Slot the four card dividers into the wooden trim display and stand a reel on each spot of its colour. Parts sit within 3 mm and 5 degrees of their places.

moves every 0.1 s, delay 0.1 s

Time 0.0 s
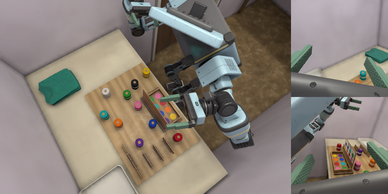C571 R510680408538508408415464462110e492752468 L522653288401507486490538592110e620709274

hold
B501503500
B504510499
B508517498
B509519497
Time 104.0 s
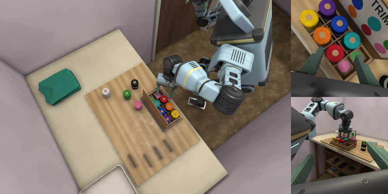C571 R582703465475498403407471524110e623776515 L531731336488587453404501527065e588662309

L459480527499512500500
L455487527499514501500
L452494524499514501500
L450502517499514501500
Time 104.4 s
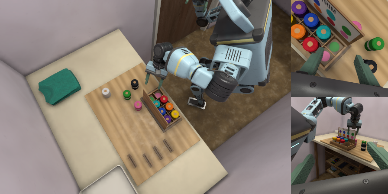C571 R582703466475498403407472524110e623776515 L512723347479586454410501544065e576657322

L448509507499514502500
L451516496499514502500
L457522485499514501500
L466525480499512501500
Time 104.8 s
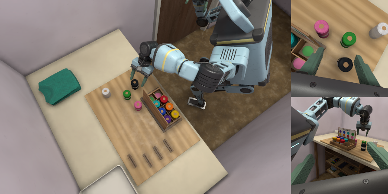C571 R582703466475498403407472524110e623776515 L490728348469586458421501561065e567662326

L478526481500508502500
L488522487500504501500
L495516493500502501500
L498510497
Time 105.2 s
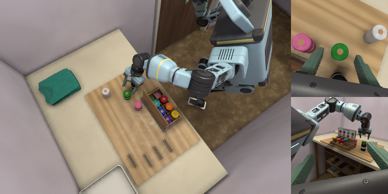C571 R582703465475498403407472524110e623776515 L482738342464585461428501569065e564667324

hold
hold
hold
L498504500
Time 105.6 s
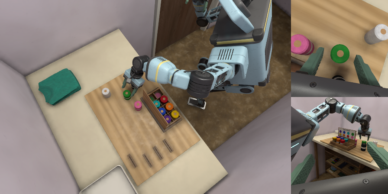C571 R582703466475498403407472524110e623776515 L482740341463585462428500569065e564668324

L495508499
L496514499
L499517500
L500515500
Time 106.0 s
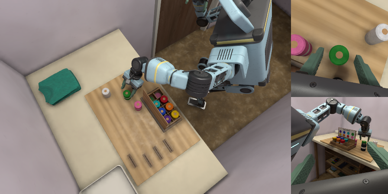C571 R582703466475498403407472524110e623776515 L480745341463585462428500569065e562670325

L500510500
L500505500
hold
hold
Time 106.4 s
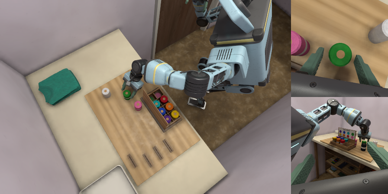C571 R582703466475498403407472524110e623776515 L480748341463585462428500569065e561671325

L500500500500500500460
L500500500500500500460
L500500500500500500460
L500500500500500499460
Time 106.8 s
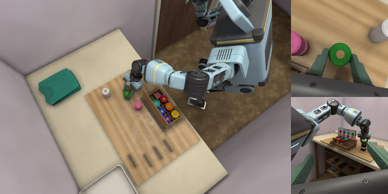C571 R582703466475498403407472524110e623776515 L480748341463585462428500569045e561671325

L500499500500500500490
L500494500500500500490
L501486500500500500490
L502473502500499500500
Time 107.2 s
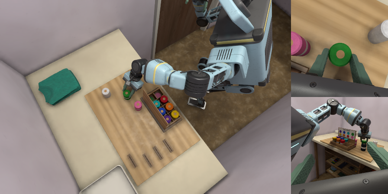C571 R582703466475498403407472524110e623776515 L480745341464585462428501569045e562670325

L506463505500497500500
L514458509500492500500
L523458512499488500500e511481507
L533463514499485500500
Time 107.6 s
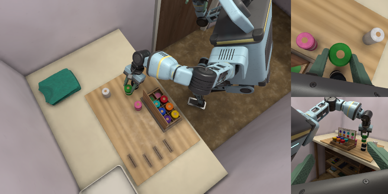C571 R582703466475498403407472524110e623776515 L486728345468585458421500561045e566662326

L540471513500484499500e513486500
L546478507500484499500e514493490
L549487498500485500500e517496485
L544499484500485500500e519499481
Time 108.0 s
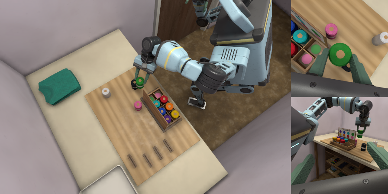C571 R582703466475498403407472524110e623776514 L505718348478585451409500541045e574658323

L535510473500485499500e519503479
L522518472500488499500e513507482
L512521478500493499500
L505517487500497500500
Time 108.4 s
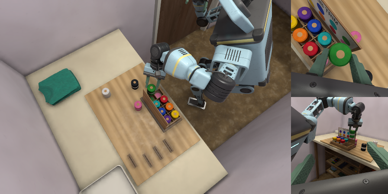C571 R582703465475498403407472524110e623776515 L516724338487585449403501525045e580661315

L502512495500498500500
L501506499
hold
hold
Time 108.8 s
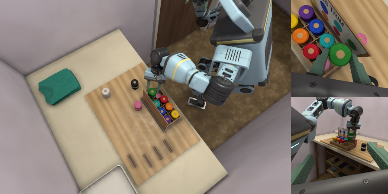C571 R582703466475498403407472524110e623776515 L517727336488585448403501524045e579662314

hold
L499505499
L498512499
L498521499
L499526499
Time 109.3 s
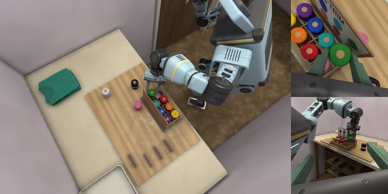C571 R582703466475498403407472524110e623776515 L517732336488585448403501524045e578664314

L500527500500501500500
L500524500
L500519500
L500515500
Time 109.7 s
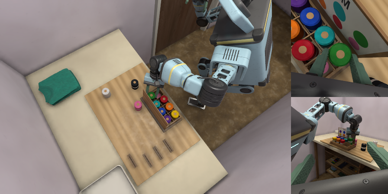C571 R582703466475498403407472524110e623776515 L517743336488585448403501524045e574667314

L500511500
L500508500
hold
hold
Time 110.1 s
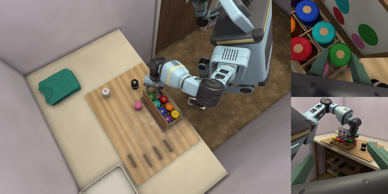C571 R582703466475498403407472524110e623776515 L517746336488585448403501524045e573668314

L500501500500500500510
L500501500500500500508
hold
hold
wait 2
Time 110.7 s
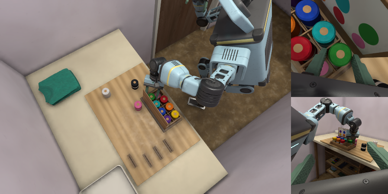C571 R582703466475498403407472524110e623776515 L517747336488585448403501524053e573668314

L500498500
L500493500
L499486501
L497474504
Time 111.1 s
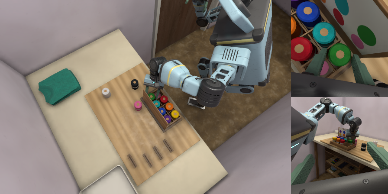C571 R582703465475498403407472524110e623776515 L517743336488585448403501524053e574667314

L495465508500499500500
L490467514500494500500
L484473518500488500500
L479481517500484500500
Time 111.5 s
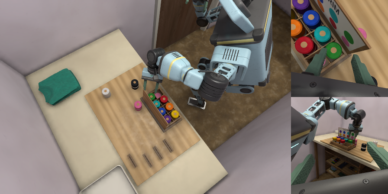C571 R582703465475498403407472524110e623776515 L512729341493585447401501515053e572660322

L477486513500483500500
L476490507500482500500
L474493502500482500500
L472497496500482500500
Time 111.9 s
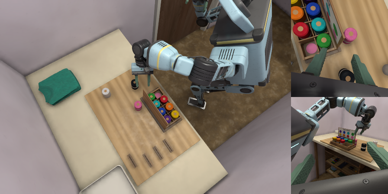C571 R582703466475498403407472524110e623776515 L501725345508585447401501488053e562660336

L473500490500482500500
L477504484501482501500
L482507480501482501500
L491510477500482501500
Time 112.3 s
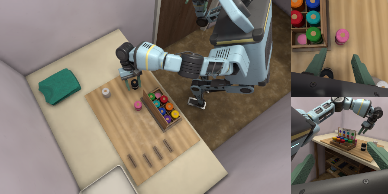C571 R582703466475498403407472524110e623776515 L491726338522585452408502460053e553667344

L499512476499483501500
L506514477500482500500
L511516479500482500500
L512519482500485501500e501510482
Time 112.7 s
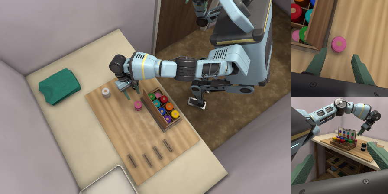C571 R582703466475498403407472524110e623776515 L493732328534585460423501437053e550673341

L512520485500488501500
L508516491500493500500
L504511496
L501506500
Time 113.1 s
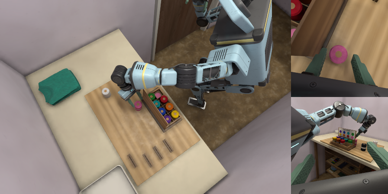C571 R582703466475498403407472524110e623776515 L497739324538585464430501428053e551676336

L500502500500500500500
hold
hold
L500504500500500500512
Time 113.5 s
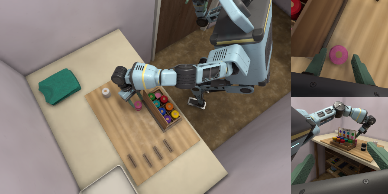C571 R582703466475498403407472524110e623776515 L497740324538585464431501428053e551676336

L500509499
L501514499
L500517499
L500514500
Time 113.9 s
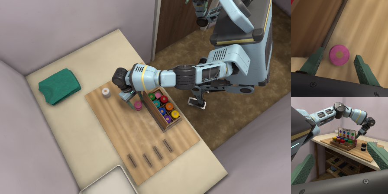C571 R582703466475498403407472524110e623776515 L497745323538585464431501428065e550678336

L500509500
L500505500
hold
hold
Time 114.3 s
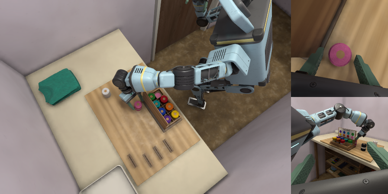C571 R582703466475498403407472524110e623776515 L497748323538585464431501428065e550679336

hold
L500499500500500500460
L500500500500500500460
L500500500500500500460
L500500500500500500460
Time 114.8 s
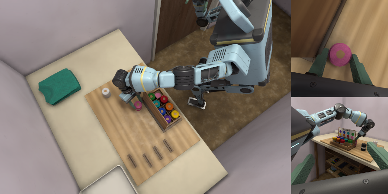C571 R582703466475498403407472524110e623776515 L497748323538585464431501428045e550679336

L500500500500500500490
L500500500500500500490
L500497500500500500490
L500491500
L498481503
L493470509500502500500
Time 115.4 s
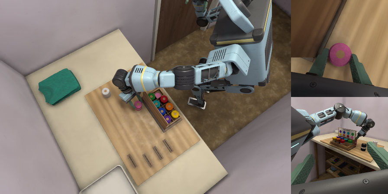C571 R582703465475498403407472524110e623776515 L497745323538585464431501428044e550678336

L489466516500507500500
L488469522500512500500
L490473525500516500500
L494475526500517500500
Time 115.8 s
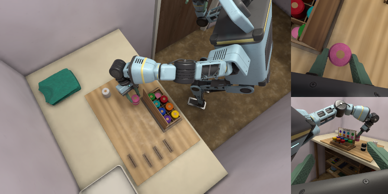C571 R582703466475498403407472524110e623776515 L492731331533585460422501438044e550672344

L501477527500518500500e509482504
L510478526500518500500
L519480523500518500500
L525483520500517500500
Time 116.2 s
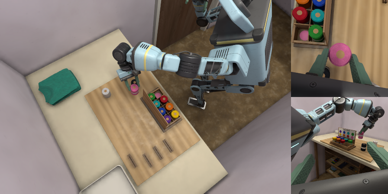C571 R582703466475498403407472524110e623776514 L494721343520585452408501462044e556662343

L530487514500517500500
L533491509501518499500
L535496504501518499500
L536500498500517500500e527496467
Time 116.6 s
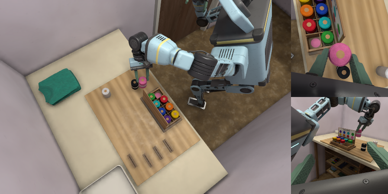C571 R582703466475498403407472524110e623776514 L507716349506586449401501489044e569655333

L536505493500517500500e526503464
L534511490500517499500e525509463
L529516489500515499500
L522520491500511499500
